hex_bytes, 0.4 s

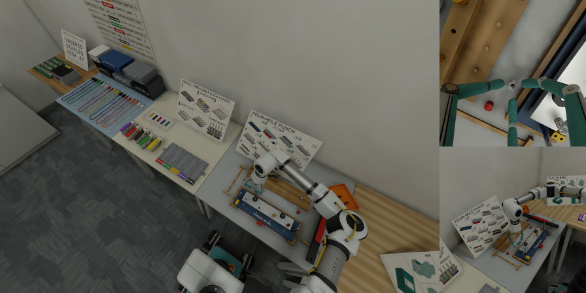R 195 1000 352, 0 100 0, -54 0 -84, 32, tips 0 -22 199, 19 12 200, -20 11 200. Base. Camera 1044, 0 85 53, 100 0 0

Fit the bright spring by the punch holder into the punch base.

7F58028BA800800800D11800800800800800800800800800800800800
